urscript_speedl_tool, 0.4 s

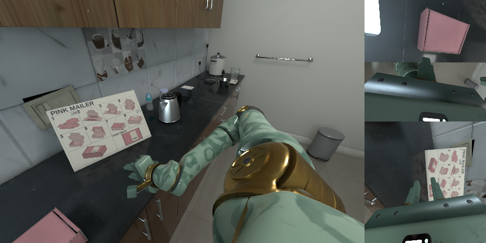R -183 428 363, -78 42 46, -37 -91 21, 28. L -412 407 -2, 2 92 38, 51 -34 79, 0. Base. Head -60 31. Camera 1438, 0 52 85, 100 0 0

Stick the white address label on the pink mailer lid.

speedl(in_tool([0.000, -0.001, -0.001, 0.00, 0.00, 0.00]), a=5) # right
rq_move(190) # right
speedl(in_tool([-0.001, 0.000, 0.001, 0.00, 0.00, 0.00]), a=5) # left
rq_move(246) # left
set_base([0.000, -0.043, 0.000])
set_head([0.00, 0.00])
